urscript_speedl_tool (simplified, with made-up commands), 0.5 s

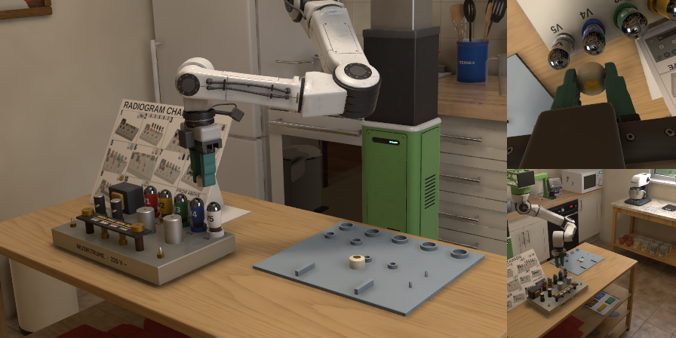R -131 446 1511, 1 100 0, -56 0 83, 31. Base. Camera 608, -1 27 96, 100 5 0

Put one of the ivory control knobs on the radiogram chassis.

speedl(in_tool([0.202, 0.199, 0.001, 0.00, 0.01, -0.20]), a=5)
rq_move(199)
set_base([0.000, 0.000, 0.000])
